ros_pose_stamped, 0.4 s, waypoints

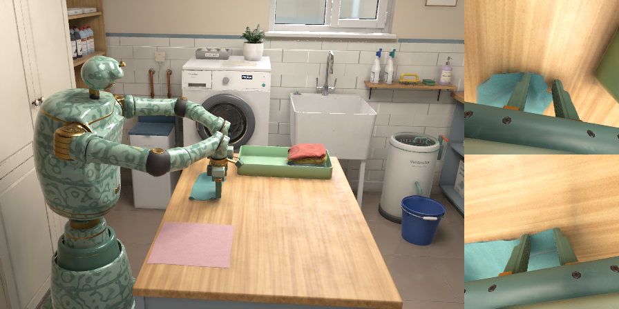R 585 -64 22, 0 0 -100, 3 -100 0, 36. L 577 140 18, 0 -1 -100, 100 -3 0, 34. Base. Camera 703 -1603 778, -4 93 -36, 100 5 1
right_pose: {position: {x: 0.5853, y: -0.0641, z: 0.0220}, orientation: {x: -1.000, y: -0.015, z: -0.002, w: 0.001}}
right_gripper: {position: 0.0361}
left_pose: {position: {x: 0.5766, y: 0.1401, z: 0.0180}, orientation: {x: 0.717, y: 0.697, z: -0.004, w: 0.006}}
left_gripper: {position: 0.0344}
base: {forward: 0.0000, left: 0.0000, turn_left: 0.000}

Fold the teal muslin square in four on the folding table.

right_pose: {position: {x: 0.5866, y: -0.0642, z: 0.0107}, orientation: {x: -0.999, y: -0.037, z: -0.001, w: 0.001}}
left_pose: {position: {x: 0.5765, y: 0.1402, z: 0.0116}, orientation: {x: 0.717, y: 0.697, z: -0.004, w: 0.007}}
base: {forward: 0.0000, left: -0.0002, turn_left: 0.000}
